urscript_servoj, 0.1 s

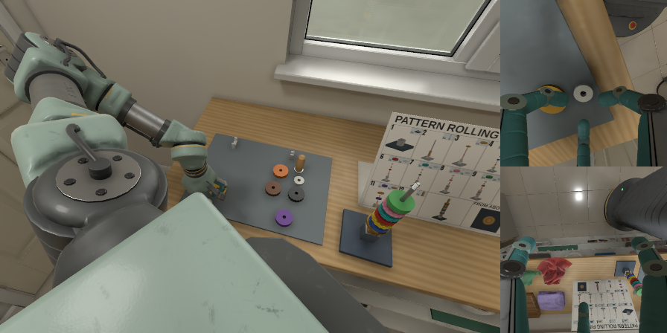R joints -13 128 21 106 -85 101 84, 385 -400 465, 0 0 -100, 0 100 0, 142, tips 0 -82 147, 71 41 147, -71 41 147. L joints 71 88 -122 128 -145 62 -109, 218 427 47, 0 0 -100, -82 -57 0, 43, tips 0 30 133, 26 -15 132, -25 -14 132. Torso joints 447. Base. Head 48 52. Camera 73 56 695, 41 45 -79, 74 -67 0
servoj([-0.2318, 2.2317, 0.3698, 1.8457, -1.4804, 1.7685, 1.4681]) # right
rq_move(0) # right
set_thumb([0.000, -0.082, 0.147]) # right
set_index([0.071, 0.041, 0.147]) # right
set_middle([-0.071, 0.041, 0.147]) # right
servoj([1.2441, 1.5434, -2.1266, 2.2416, -2.5237, 1.0834, -1.8995]) # left
rq_move(178) # left
set_thumb([0.000, 0.030, 0.133]) # left
set_index([0.026, -0.015, 0.132]) # left
set_middle([-0.025, -0.014, 0.132]) # left
set_torso([0.447])
set_base([0.000, 0.000, 0.0000])
set_head([0.8394, 0.9160])

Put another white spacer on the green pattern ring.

servoj([-0.2291, 2.2308, 0.3688, 1.8476, -1.4811, 1.7692, 1.4688]) # right
servoj([1.2325, 1.5340, -2.1326, 2.2344, -2.5366, 1.0677, -1.8795]) # left
rq_move(177) # left
set_thumb([0.000, 0.030, 0.132]) # left
set_index([0.026, -0.015, 0.133]) # left
set_middle([-0.025, -0.015, 0.133]) # left
set_base([0.000, 0.000, -0.0001])
